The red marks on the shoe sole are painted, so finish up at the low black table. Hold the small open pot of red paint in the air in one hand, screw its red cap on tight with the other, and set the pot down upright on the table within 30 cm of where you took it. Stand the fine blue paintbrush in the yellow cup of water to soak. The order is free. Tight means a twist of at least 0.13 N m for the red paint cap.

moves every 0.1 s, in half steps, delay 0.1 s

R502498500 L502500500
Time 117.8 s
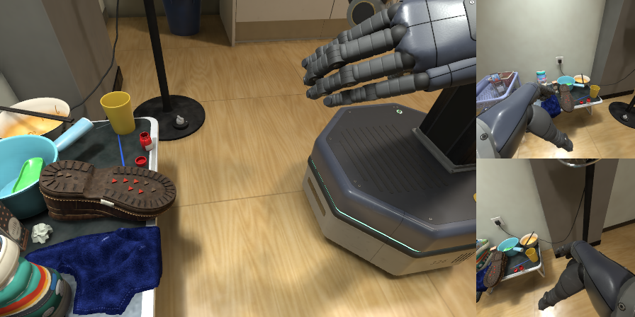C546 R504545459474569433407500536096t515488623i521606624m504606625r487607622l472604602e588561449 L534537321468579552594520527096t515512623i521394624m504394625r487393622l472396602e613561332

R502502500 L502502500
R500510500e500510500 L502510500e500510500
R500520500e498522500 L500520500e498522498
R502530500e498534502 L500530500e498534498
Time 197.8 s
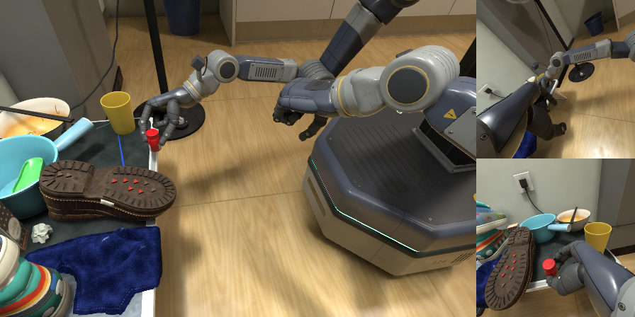C546 R450614374476566429404494527020t517529624i523565626m507563625r490543556l478542550e557603435 L530583353483597519577525442026t515481624i515424626m506456574r490460566l478461559e603557266

R468544494 L516494473508474505500
R492538499500506502500 L513496481504480504500
R500522502 L507498490502488502500
hold
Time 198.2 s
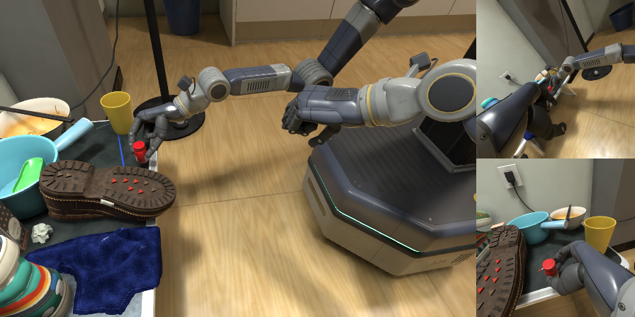C546 R446622373471567431406493533020t517529624i523565626m507563625r490543556l478542550e557602432 L532582349477595521585530456026t515481624i515424626m506456574r490460566l478461559e612562266

hold
hold
R500500500
hold
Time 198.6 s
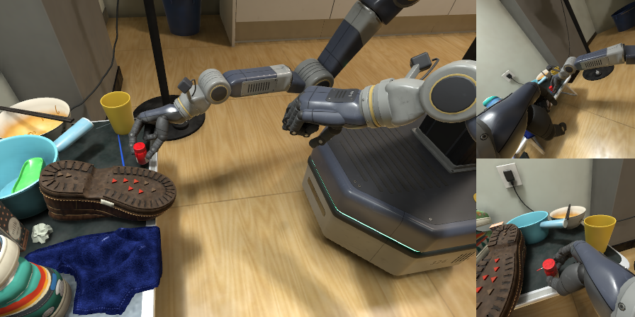C546 R446622373471567431406493533020t517529624i523565626m507563625r490543556l478542550e557602432 L532582349477595521585530456026t515481624i515424626m506456574r490460566l478461559e612562266

hold
hold
R500508502
R500516502
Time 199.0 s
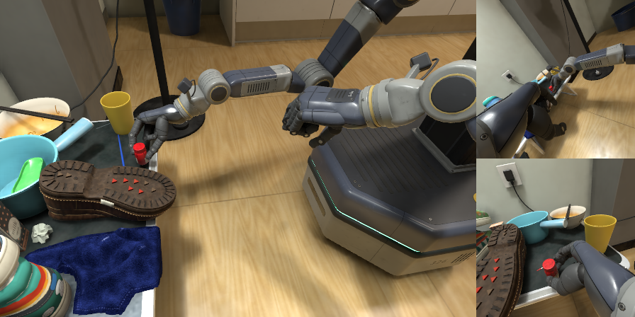C546 R446623373471567431406493533020t517529624i523565626m507563625r490543556l478542550e557602432 L532582349477595521585530456026t515481624i515424626m506456574r490460566l478461559e612562266

R500518502
R500512500498500502500
R500508500
R500502500500500500500
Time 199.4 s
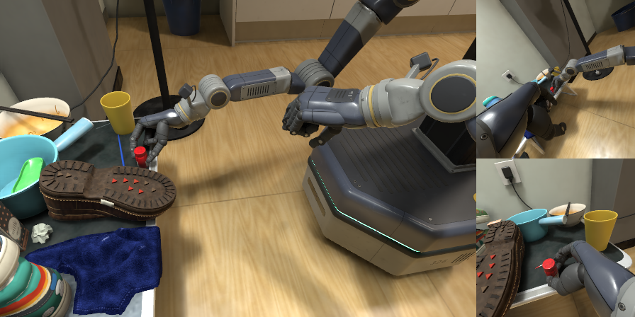C546 R445625373470566431406492533020t517529624i523565626m507562625r490543556l478542550e557603432 L532582349477595521585530456026t515481624i515424626m506456574r490460566l478461559e612562266

hold
R502502500
hold
Rt502533487i498482494m498484493l500500501
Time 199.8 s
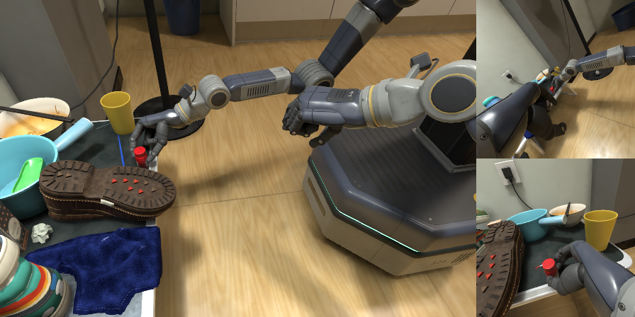C546 R445625373470566431406492533020t517529624i523565626m507563625r490543556l478542550e557603432 L532583349477595521585530456026t515481624i515424626m506456574r490460566l478461559e612562266

Rt500520493i499491497m499493496r500499502l501499503
Rt499500499i500504499m499507499r500499504l501498507
Rt498488500i500512499m500514500r500498509l501498507
Rt498485501i500512500m500515501r500498507
